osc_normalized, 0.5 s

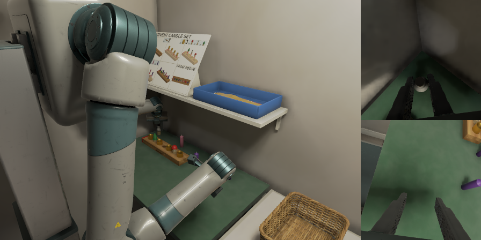R 336 -213 97, 18 47 -87, 98 1 21, 59. L 648 443 40, 33 38 -86, 75 -66 0, 28. Base. Camera -149 -649 705, 61 68 -41, 74 -67 0

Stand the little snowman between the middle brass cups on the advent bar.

[0.000, 0.000, 0.000, 0.000, 0.000, 0.000, 0.08, -0.010, -0.008, 0.050, -0.002, 0.003, 0.020, 0.71, 0.000, 0.000, 0.000]
